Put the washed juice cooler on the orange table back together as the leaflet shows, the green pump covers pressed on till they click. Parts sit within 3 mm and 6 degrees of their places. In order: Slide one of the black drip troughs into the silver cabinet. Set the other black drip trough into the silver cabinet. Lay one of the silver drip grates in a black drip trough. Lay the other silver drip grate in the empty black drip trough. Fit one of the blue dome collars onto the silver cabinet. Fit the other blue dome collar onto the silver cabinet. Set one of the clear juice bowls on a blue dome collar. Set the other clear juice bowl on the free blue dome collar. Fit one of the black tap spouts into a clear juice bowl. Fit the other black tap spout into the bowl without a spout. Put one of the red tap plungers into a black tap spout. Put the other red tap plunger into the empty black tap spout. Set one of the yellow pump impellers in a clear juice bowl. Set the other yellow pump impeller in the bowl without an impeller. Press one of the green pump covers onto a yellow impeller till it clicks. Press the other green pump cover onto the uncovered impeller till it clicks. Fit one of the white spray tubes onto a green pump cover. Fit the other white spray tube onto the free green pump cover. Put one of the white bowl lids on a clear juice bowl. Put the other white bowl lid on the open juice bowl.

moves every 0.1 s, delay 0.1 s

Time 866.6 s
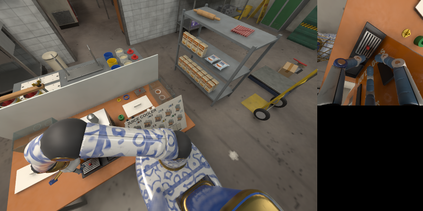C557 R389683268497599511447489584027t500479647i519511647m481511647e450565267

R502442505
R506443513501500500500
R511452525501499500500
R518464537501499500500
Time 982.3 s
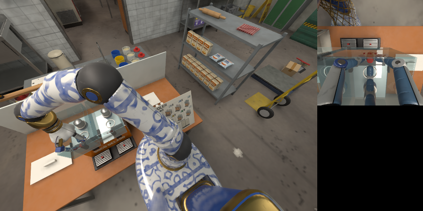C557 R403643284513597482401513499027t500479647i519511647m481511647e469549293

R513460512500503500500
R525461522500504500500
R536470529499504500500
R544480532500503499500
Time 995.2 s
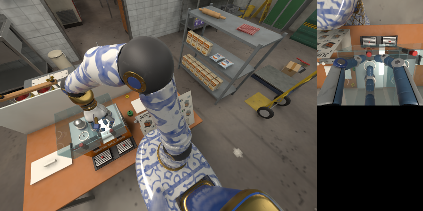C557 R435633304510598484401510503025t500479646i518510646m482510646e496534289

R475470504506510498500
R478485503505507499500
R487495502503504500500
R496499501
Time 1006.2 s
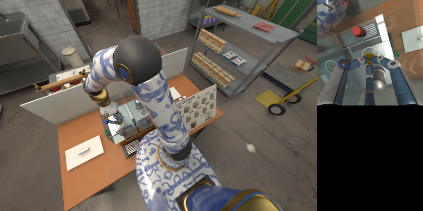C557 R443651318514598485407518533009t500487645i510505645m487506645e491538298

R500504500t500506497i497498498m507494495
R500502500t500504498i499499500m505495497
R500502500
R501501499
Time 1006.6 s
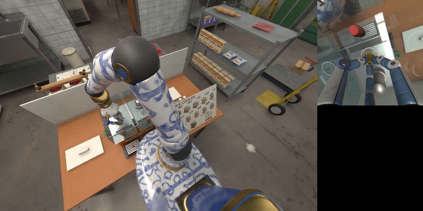C557 R443653318513598485407518534009t500488645i510505645m487506645e490538299

R501500498
R501500498
R501500498502500502500
R502501498505500504500
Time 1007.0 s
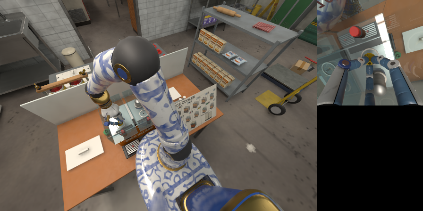C557 R443653317513598485407517534009t500488645i510505646m487506645e490538298

R502501498508500504500
R501501498508500504500
R501504498508500505500
R501509499508500504500
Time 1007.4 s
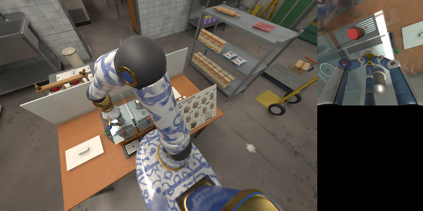C557 R444654317506600496407507535009t500488645i510505646m487506645e493536294

R501509499506500503500t500505498i498499499m506494496
R500505499
hold
hold
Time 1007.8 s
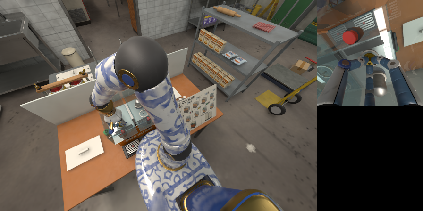C557 R444657316503600503406501535009t500488646i510505645m487506645e493535292

Rt500504498i500499499m505496497
Rt500501499i500499500m502499499
Rt500499500i501500500m499500500
Rt500499500i501501500m499500500
Rt500498500i502502500m498501500
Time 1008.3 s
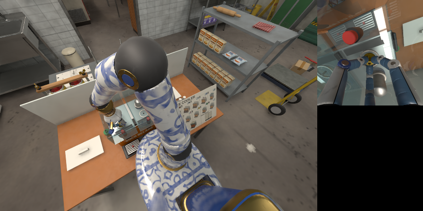C557 R444657316503600503406502535010t500487646i510505645m486506646e493535292

Rt500498500i503502500m498501500
Rt500497500i503502500m497502500
Rm498501500
Rm500499500
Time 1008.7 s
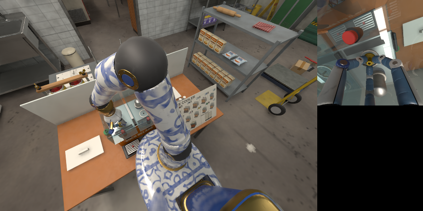C557 R444657316503600503406502535017t500484646i513507645m483508646e493535292

Rm501499500
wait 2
R500487500t500498500i503502501m499502500
R500473500t500497500i504503501
R501460502500502500500t500497501m498503501
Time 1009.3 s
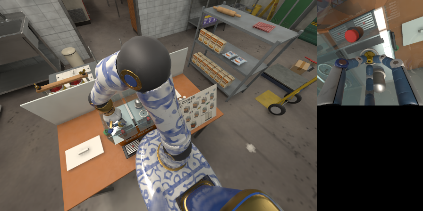C557 R444653316503600503406501535020t500482646i515508645m484508646e495535291

R502451505501504500500i502502501
R504448516501506501500
R507450528501508501500
R510460541501509500500
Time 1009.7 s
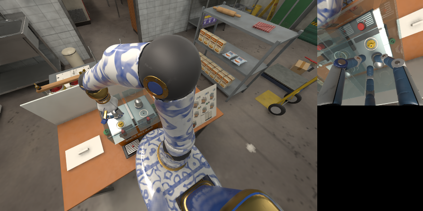C557 R445632322501600504409499542025t500479647i518510647m482510647e505531284

R513471550501508500500
R515482556502508501500
R517491558502507501500
R516498559502507500500
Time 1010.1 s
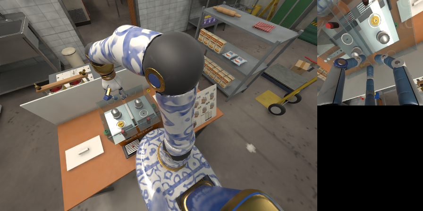C557 R451621343500600506415497553025t500479647i518511647m482510647e507531286

R516504559502507500500
R516512558502507501500
R516520556502507501500
R515527554502507501500
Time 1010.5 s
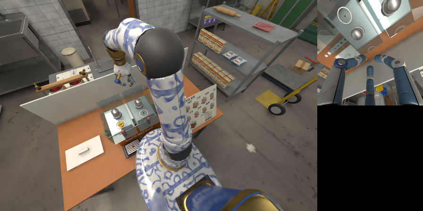C557 R458624369500600507421496561025t500479647i518511647m482510647e501535298

R514532551503507502500
R514537547503507502500
R513540544502507501500
R511544542502507501500
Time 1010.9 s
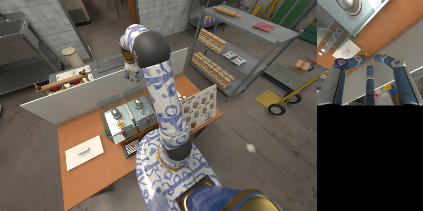C557 R464638390499600509428493569025t500479647i518511647m482510647e497543315

R511547540502507502500
R511548537503506502500
R510549536503506502500
R509551534502507502500
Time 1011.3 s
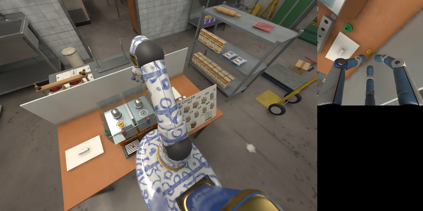C557 R468658407498599511435491575025t500479647i518511647m482510647e494556331

R509552532502507502500
R509553530502506501500
R509553530502506501500
R509552529502506502500
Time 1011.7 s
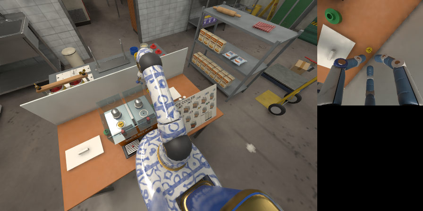C557 R473681421498599512443489581025t500479647i518511647m482510647e493575345

R508549526502506502500
R506539520502505502500
R503527514502503501500
R501514507
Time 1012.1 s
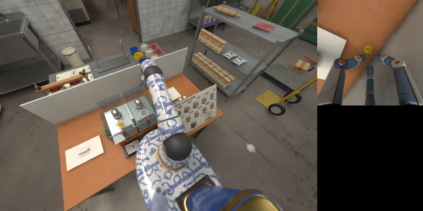C557 R476699431497599513450487585025t500479647i518511647m482510647e494596353

R500505502
hold
R500500500
R500502500
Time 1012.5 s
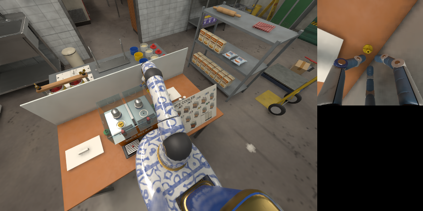C557 R476702433497599514450486586025t500479647i518511647m482510647e495601354

R501510500
R501519501
R501524501
R500524500501501501500
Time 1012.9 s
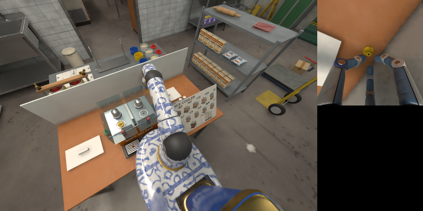C557 R476708433497599514450486586025t500479647i518511647m482510647e495604355

R500520499
R500514500
R500507500
hold
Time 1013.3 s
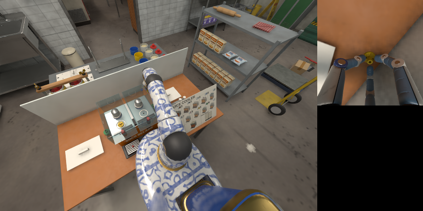C557 R476715433496599515451485586025t500479647i518511647m482510647e495611356

hold
hold
Rt500503500i498498500m502499500
Rt500505500i496497500m504498500
Rt500505500i496497500m504497500
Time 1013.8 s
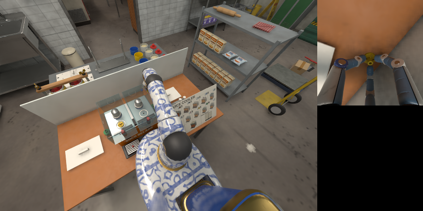C557 R476715433496599515451485586023t500481647i517510647m483510647e495612356

Rt500505500i495497500m505497500
Rt500505500i495498500m505497500
Rt500505500i495498500m505497500
Rt500506500i499500500m501500500
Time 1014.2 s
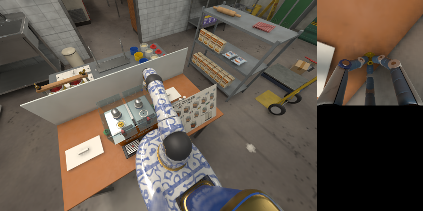C557 R476715433496599515451485586012t500487647i512507647m487507647e495612356

Rt500503499i496498498m504498498
Rt500505496i492495495m509495495
Rt500507495i488493493m513491492
R500498500t500508495i488493493
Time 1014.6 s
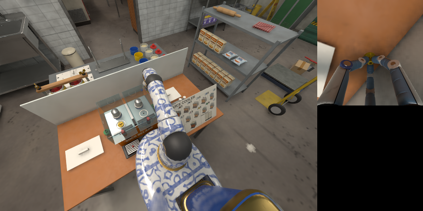C557 R476715433496599515451485586009t500488647i511506647m488507647e495612356

R500488500
R500476499i489495494m512493494
R500465495499503500500
R500457489498508499500
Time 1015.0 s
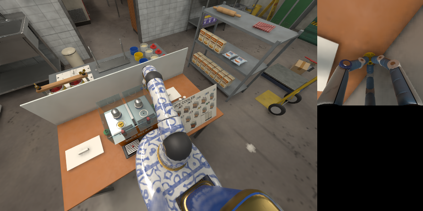C557 R476708432496599515451485586009t500488646i511506646m489507647e495606355

R500451483497512499500
R499447478496515500500
R500446476495517500500
R500445475495518499500
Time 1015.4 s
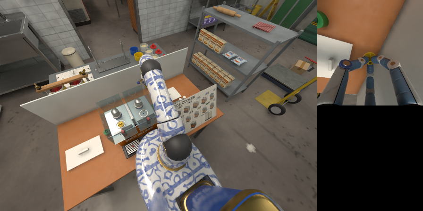C557 R476687425499599512469488594009t500488646i511506646m489507647e493586350

R500446475496518498500
R499446474496518498500
R499447472496518499500
R500448471496518498500
